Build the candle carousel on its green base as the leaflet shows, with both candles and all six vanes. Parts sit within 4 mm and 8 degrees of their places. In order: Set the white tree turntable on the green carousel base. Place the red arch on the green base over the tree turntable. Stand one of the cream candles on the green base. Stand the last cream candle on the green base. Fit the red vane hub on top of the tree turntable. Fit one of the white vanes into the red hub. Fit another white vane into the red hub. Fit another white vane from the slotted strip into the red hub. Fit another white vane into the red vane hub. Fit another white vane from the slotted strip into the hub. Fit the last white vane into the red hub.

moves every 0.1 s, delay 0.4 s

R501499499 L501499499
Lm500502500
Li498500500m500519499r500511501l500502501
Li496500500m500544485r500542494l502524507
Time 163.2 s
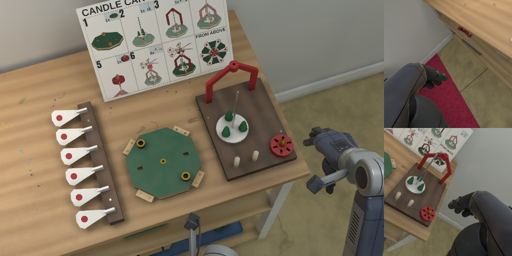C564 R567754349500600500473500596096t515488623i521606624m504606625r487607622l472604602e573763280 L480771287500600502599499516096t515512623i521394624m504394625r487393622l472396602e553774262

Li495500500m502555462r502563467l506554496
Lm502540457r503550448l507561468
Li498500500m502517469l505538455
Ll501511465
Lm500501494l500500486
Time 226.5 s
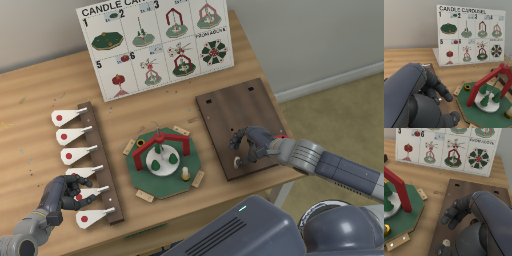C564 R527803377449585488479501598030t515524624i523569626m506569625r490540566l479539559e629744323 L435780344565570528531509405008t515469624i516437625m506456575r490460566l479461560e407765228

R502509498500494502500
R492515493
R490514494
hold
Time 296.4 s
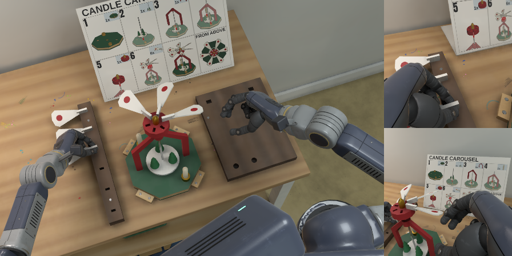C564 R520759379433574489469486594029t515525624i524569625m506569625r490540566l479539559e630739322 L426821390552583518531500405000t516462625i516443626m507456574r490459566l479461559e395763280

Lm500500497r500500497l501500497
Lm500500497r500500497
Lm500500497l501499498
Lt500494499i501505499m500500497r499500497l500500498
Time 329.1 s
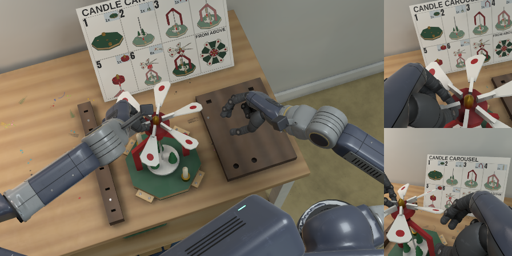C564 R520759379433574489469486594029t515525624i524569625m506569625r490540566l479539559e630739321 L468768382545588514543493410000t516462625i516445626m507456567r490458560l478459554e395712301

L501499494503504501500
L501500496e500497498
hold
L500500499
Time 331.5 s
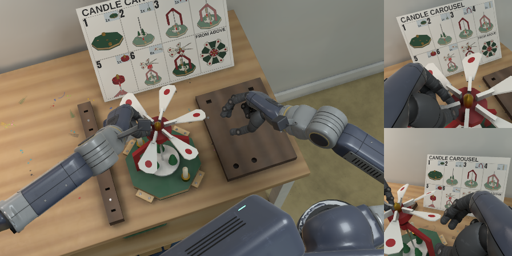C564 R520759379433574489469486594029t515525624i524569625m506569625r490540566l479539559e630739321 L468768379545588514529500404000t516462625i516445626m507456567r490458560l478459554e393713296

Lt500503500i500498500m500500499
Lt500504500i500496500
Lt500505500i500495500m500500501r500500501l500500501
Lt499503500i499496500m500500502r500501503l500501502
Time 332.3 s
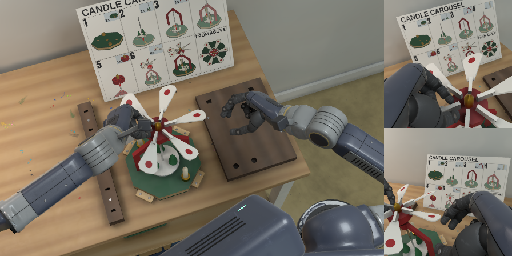C564 R520759379433574489469486594029t515525624i524569625m506569625r490540566l479539559e630739321 L468768379545588514529500404003t516467625i516441626m507456567r490458560l478459555e393713296

L500488499r500500502
L497480496t500505500i500495500m500500502e497501494
L490472490500499499500t500509500i500492499e492511486
L481473481501498498500e487516473
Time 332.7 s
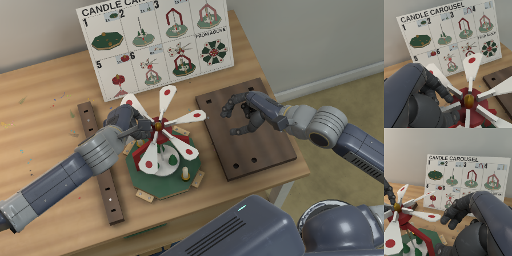C564 R520759379433574489469486594029t515525624i524569625m506569625r490540566l479539559e630739321 L468768379545588514529500404006t515468625i515439626m507456571r490460564l479461558e393713296

L471483471501497497500t500504500m500501501e484524459
L463493465501497496500e485525445
L461496463501497496500e490519438
L463496463501496496500e496518437
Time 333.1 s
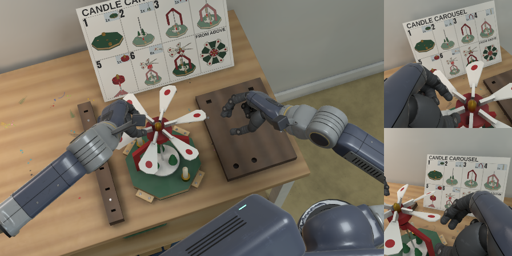C564 R520759379433574489469486594029t515525624i524569625m506569625r490540566l479539559e630739321 L466758377546588515530500405014t515473624i516434625m506456573r490460566l478461559e391714293

L465497465501496496500e502519441
L469497470501497497500e506517446
L476498476501498498500e508515459
L484498484e506511474
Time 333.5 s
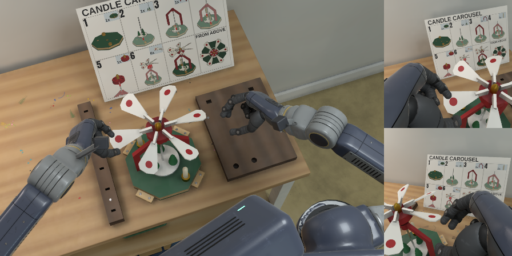C564 R520759379433574489469486594029t515525624i524569625m506569625r490540566l479539559e630739321 L450755362550585519535500406017t515476625i515431625m506456574r490460566l478461559e385723270

L492499492500500499500e504504489
hold
hold
hold
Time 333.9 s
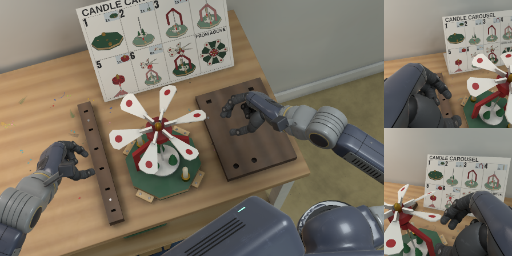C564 R520759379433574489469486594029t515525624i524569625m506569625r490540566l479539559e630739322 L438754351552582523539501408017t515476625i515431625m506456574r490460566l478461559e387731247

hold
hold
hold
hold
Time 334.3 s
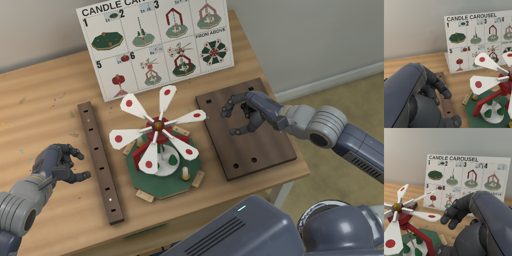C564 R520759379433574489469486594029t515525624i524569625m506569625r490540566l479539559e630739322 L436754350553582523539500408017t515476625i515431625m506456574r490460566l478461559e388732244

hold
hold
hold
hold
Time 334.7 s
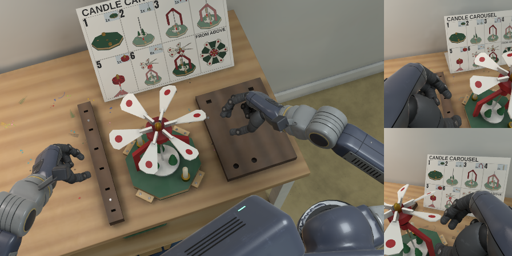C564 R520759379433574489469486594029t515525624i524569625m506569625r490540566l479539559e630739322 L436753350553582523539500408017t515476625i515431625m506456574r490460566l478461559e388732244

hold
hold
hold
hold
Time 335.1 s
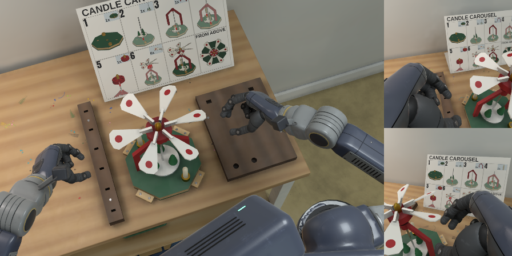C564 R520759379433574489469486594029t515525624i524569625m506569625r490540566l479539559e630739322 L436753350553582523539500408017t515476625i515431625m506456574r490460566l478461559e388732244

done
